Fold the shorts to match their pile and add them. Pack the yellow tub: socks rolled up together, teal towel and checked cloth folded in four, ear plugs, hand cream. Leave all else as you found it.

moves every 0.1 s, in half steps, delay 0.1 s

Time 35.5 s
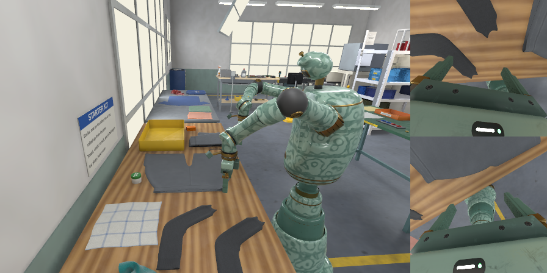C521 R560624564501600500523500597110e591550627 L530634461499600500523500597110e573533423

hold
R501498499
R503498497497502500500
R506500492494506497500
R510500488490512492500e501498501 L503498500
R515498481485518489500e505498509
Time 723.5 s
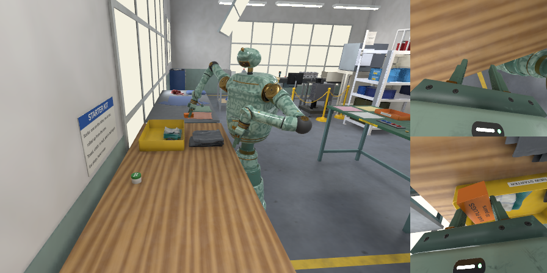C521 R465641750467594493520500402050e521529766 L551629559475596512544500590050e632584526

R459496478501504501500
R459498478
R457498477500502500500e482526501
R456500475500502500500
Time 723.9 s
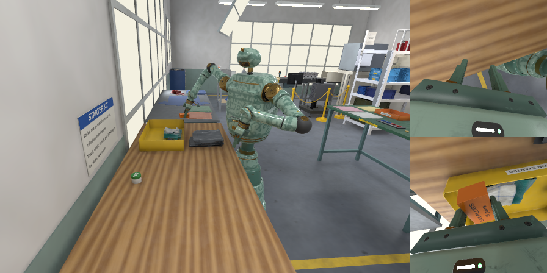C521 R456641745466594494517500401050e516532765 L551629559475596512544500590050e632584526

R456500475
R456498475500502500500
R454498474
R454500474501502501500
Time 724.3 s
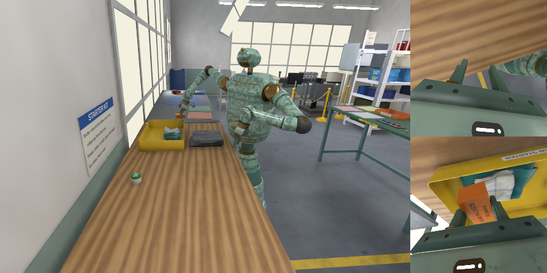C521 R446641739467594495516500401050e511539765 L551629559475596512544500590050e632584526

R459500475500504503500
R474500486
R492498497500500500500
R500498500
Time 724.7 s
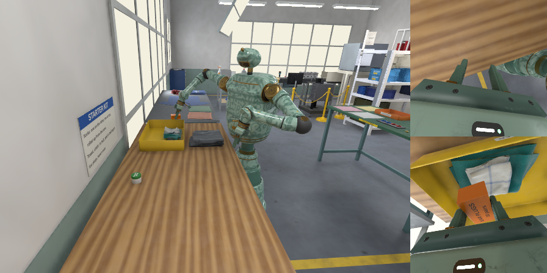C521 R438641734466594495514500401050e507545764 L551629559475596512544500590050e632584526

hold
hold
hold
R484498488
R463498477500502500500
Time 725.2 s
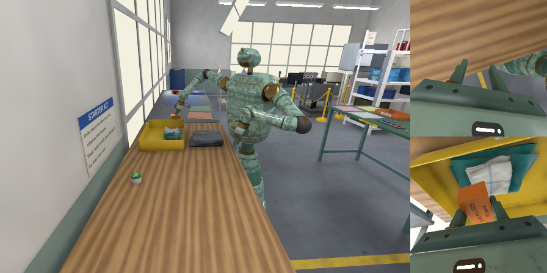C521 R437641734466594495514500401050e507545764 L551629559475596512544500590050e632584526

R454502474500504500500
R456502475
R457500477
R457500477501502501500
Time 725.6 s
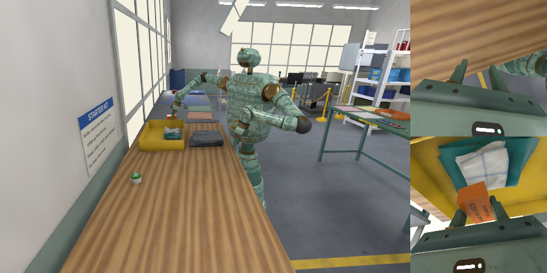C521 R429642729467594495513500401050e502553762 L551629559475596512544500590050e632584526

R459502478501504501500
R461502478
R464502479
R466500480500502500500
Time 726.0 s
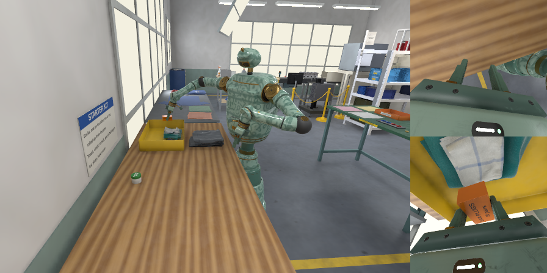C521 R420642724466594496511500401050e497562758 L551629559475596512544500590050e632584526

R464500481
R467502482500502503500
R470504484500502503500
R471506486
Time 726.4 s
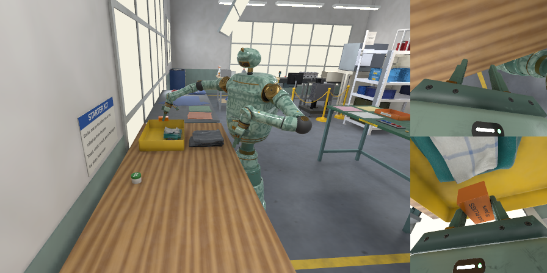C521 R412643720466594497510500400050e492570753 L551629559475596512544500590050e632584526

R472514485500502500500
R472522485
R472528485e480524467
R475532485
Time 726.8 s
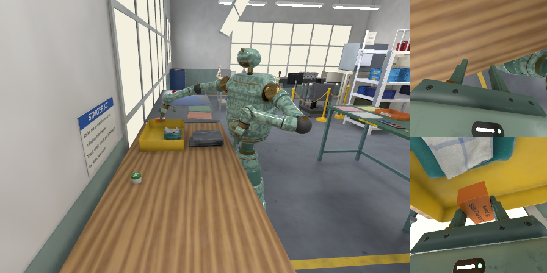C521 R406646716466594497509500400050e488576747 L551629559475596512544500590050e632584526

R478534488
R481538491
R482536492
R486536494
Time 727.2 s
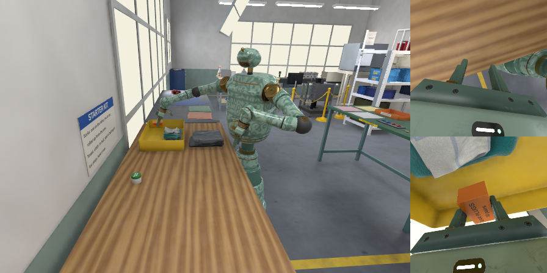C521 R401654713466594497509500400050e484582739 L551629559475596512544500590050e632584526

R492534497
R493534498
R494534500
R497534500
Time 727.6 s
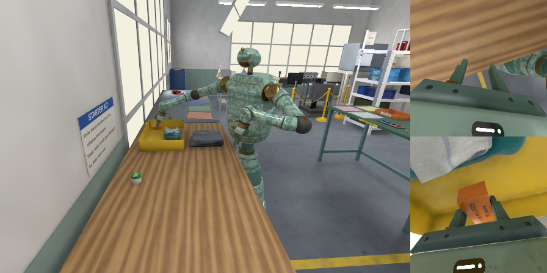C521 R398662712466594497509500400050e483587733 L551629559475596512544500590050e632584526

R497536500
R499534501
R500520500
hold
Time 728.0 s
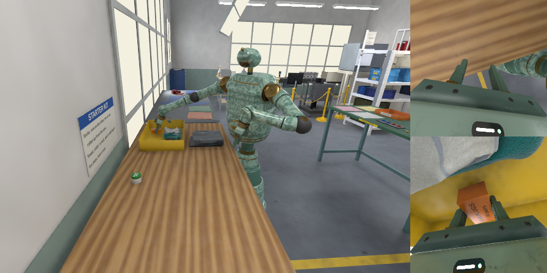C521 R397670712466594497509500400050e482591727 L551629559475596512544500590050e632584526

hold
hold
R500502500
R500506500
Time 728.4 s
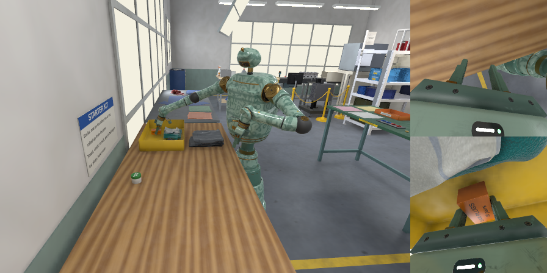C521 R397671712466594497509500400050e482591727 L551629559475596512544500590050e632584526

R500508500
R500510500
R500510500
R500510503
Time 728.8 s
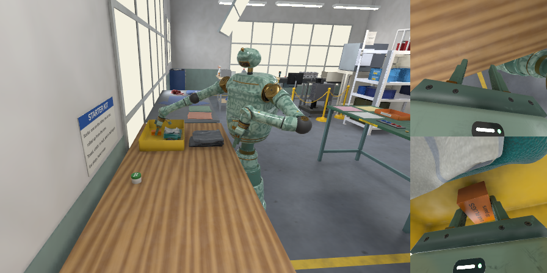C521 R397673712466594497509500400050e482592725 L551629559475596512544500590050e632584526

R500510500
R500510500
R500510500
hold
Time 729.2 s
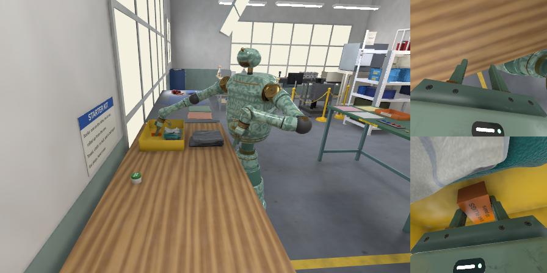C521 R397675712466594497509500400050e481593723 L551629559475596512544500590050e632584526

hold
R500500500500500500515
R500500500500500500512
hold
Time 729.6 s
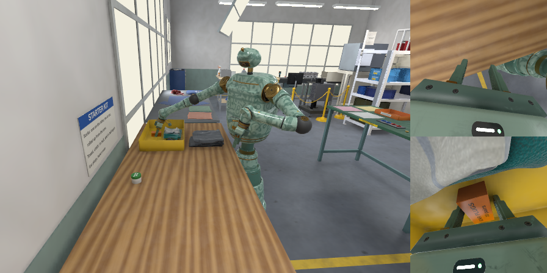C521 R397676712466594497509500400065e481594722 L551629559475596512544500590050e632584526

hold
R501500501500500500511
R501498501
hold
hold
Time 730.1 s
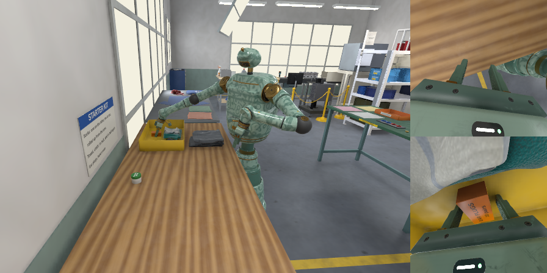C521 R397676712466594497509500400073e481594722 L551629559475596512544500590050e632584526

hold
hold
R503478500
R508456500500500500505
R514446503
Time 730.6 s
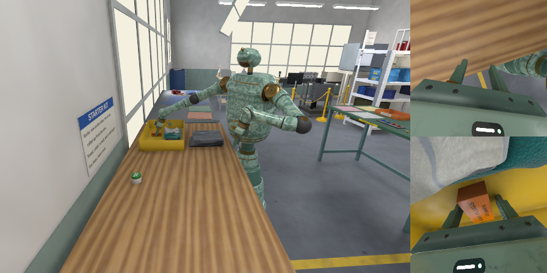C521 R397674712466594497509500400073e482593724 L551629559475596512544500590050e632584526

R515448502499498501500
R517446501
R518444499500500500505
R520442495500500500500
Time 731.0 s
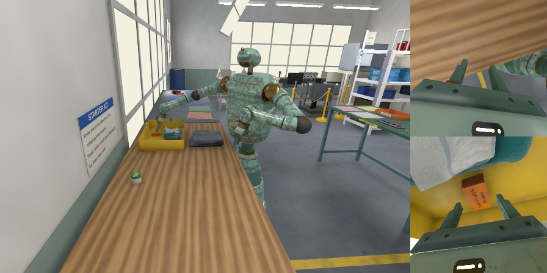C521 R400663713465594497509500400078e484586736 L551629559475596512544500590050e632584526

R522442488
R523442484
R522442480499500501504
R524444476
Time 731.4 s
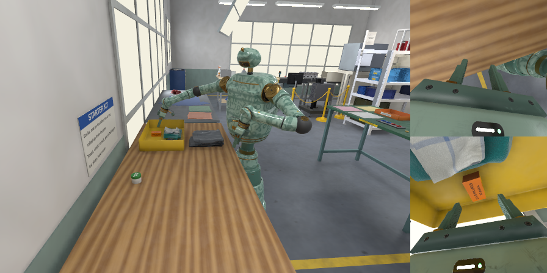C521 R405650711465593497509500400083e487579743 L551629559475596512544500590050e632584526

R524448473
R524450470499500501500
R525454469499500501503
R524458470
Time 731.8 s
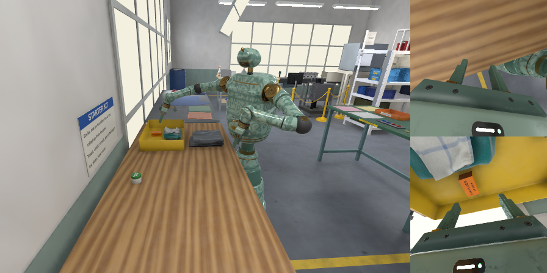C521 R410639705463593496509500400087e488574748 L551629559475596512544500590050e632584526

R523464471500500500500
R514478482
hold
hold
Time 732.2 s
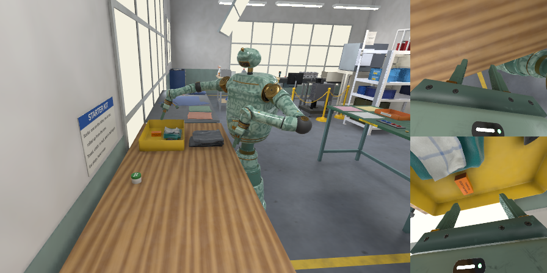C521 R414632699462593496509500400090e489571749 L551629559475596512544500590050e632584526

hold
B500501501
B504506506
B510515515
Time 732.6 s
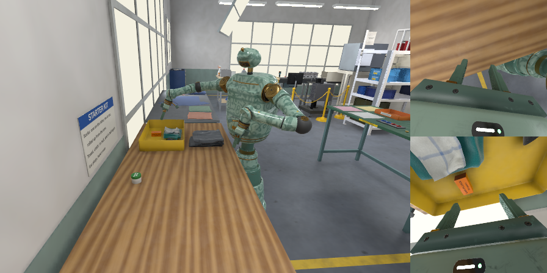C521 R414632699463593496509500400090e489572748 L551629559475596512544500590050e632584526

B515525525
B519534533
B523540538
B524542540
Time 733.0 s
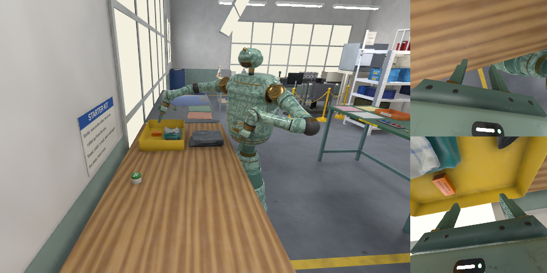C521 R412632675463593493516499401090e483572729 L559629545475596510538500593050e642584517

B523540539
B520535534
B516527526
B510517516
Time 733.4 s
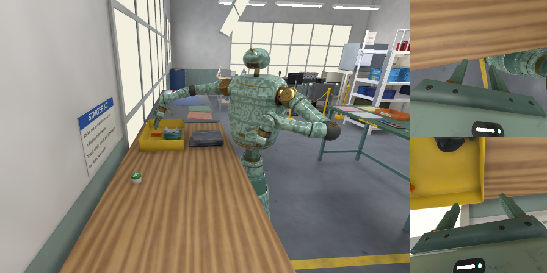C521 R413632634464593490527500404090e477572697 L574630522474596508527500596050e659584504

R500500506 B505507508
B505505506
B509508510
B515513516
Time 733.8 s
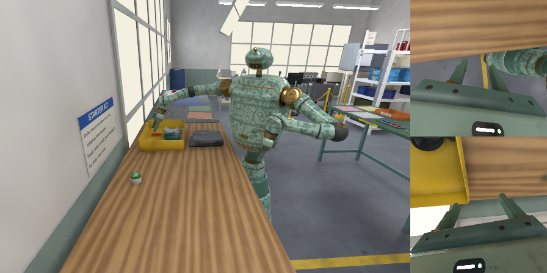C521 R414632623464593488530499405090e476571687 L578629516473596506523500597050e664584501

B520518522
B523522527
B525524530
B527525531
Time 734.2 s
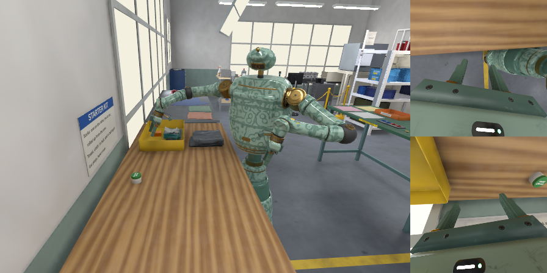C521 R414632599465593486537500407090e471571668 L585629503473596505517500599050e671584494

B527525531
B526524529
B523522526
B518518521
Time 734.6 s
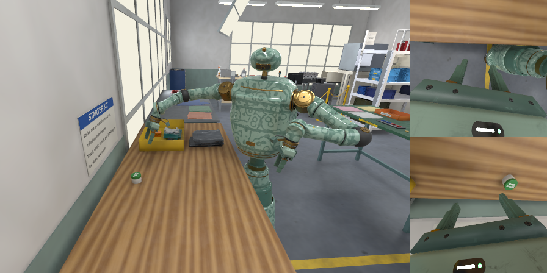C521 R416632567467593483545500411090e467572641 L595630487473596502508500600050e682584486

B513512515
B508507509
hold
hold
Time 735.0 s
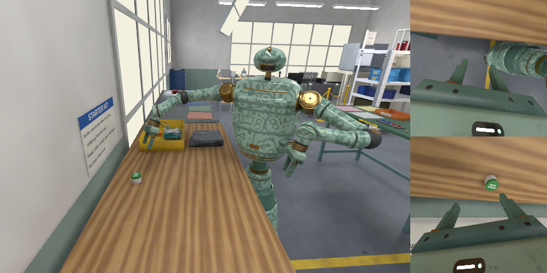C521 R419632550467593481549500413090e466572626 L602630479473596501503500600050e689584482

hold
hold
hold
R498514491499500501500
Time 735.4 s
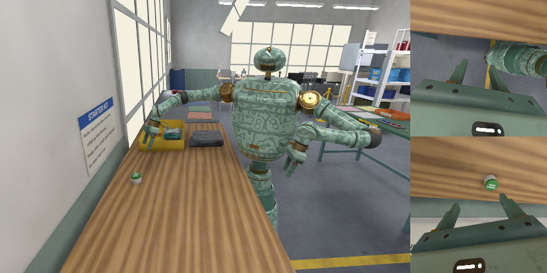C521 R419632550468593481549500413090e466571626 L602629479473596501503500600050e689584482

R492526483498502504504
R491534478498502504500
R491536476498502504500
R493538474497502506500
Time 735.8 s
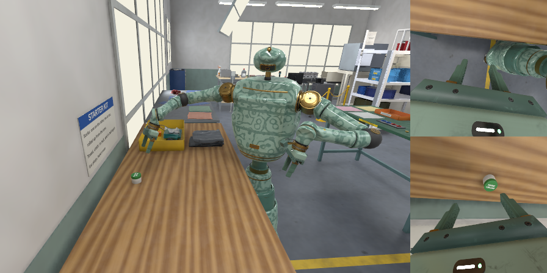C521 R418637547466592481548500413094e466575623 L602629479473596501503500600050e689584482

R491538476497502506500
R490540474497502506500
R488540473497500506503
R488540473497500506500
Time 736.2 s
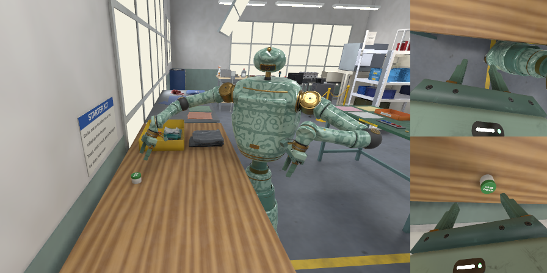C521 R416645541462590480547500412094e467581617 L602629479473596501503500600050e689584482

R490540474497502506496
R491538476497502506500
R490536477497502506500
R491532478497502506500
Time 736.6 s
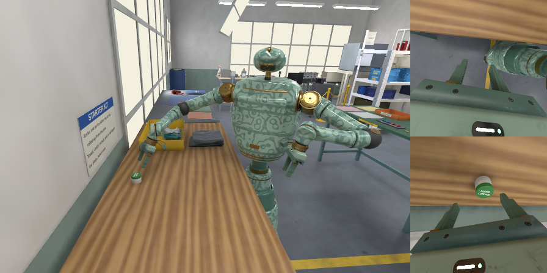C521 R413654536459589478547500412093e468588610 L602629479473596501503500600050e689584482

R492528480497502506500
R496516487
hold
hold
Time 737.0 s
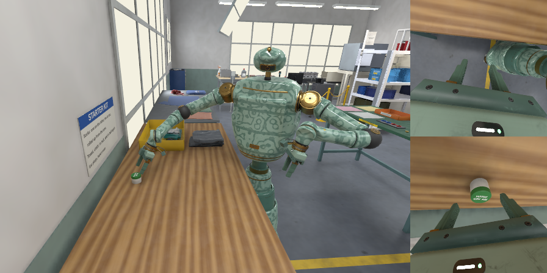C521 R412661531456587477546500411093e470592605 L602629479473596501503500600050e689584482

R496510498500500500503
R489522494500500500496
R488528490
R488528490500500503497
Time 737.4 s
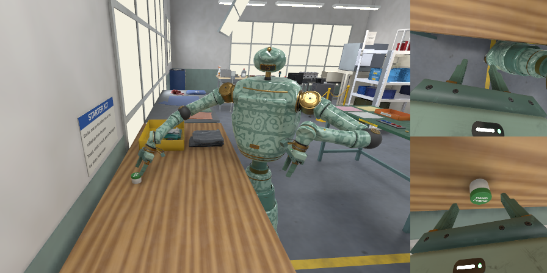C521 R411663531456587477546500411089e470593602 L602629479473596501503500600050e689584482

R488528490
R486528491
R486528491
R489524491
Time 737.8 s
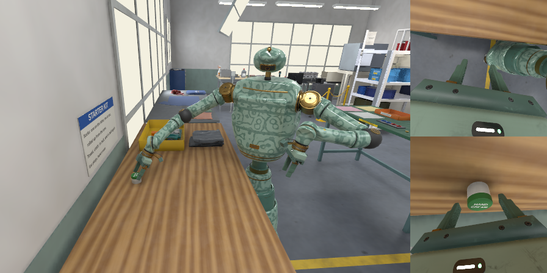C521 R408669528455586477546500411086e472596595 L602629479473596501503500600050e689584482

R493512495
R499502499500500500503
hold
R500498500500500500495
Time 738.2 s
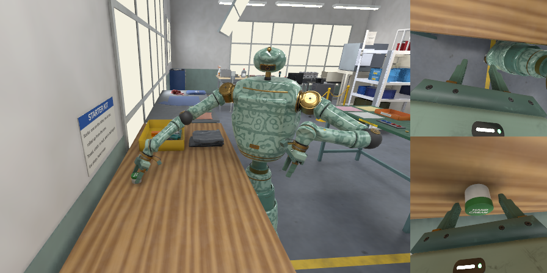C521 R406673527455586477546500411089e474597591 L602629479473596501503500600050e689584482

hold
hold
R501500501
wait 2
R500500500500500500496
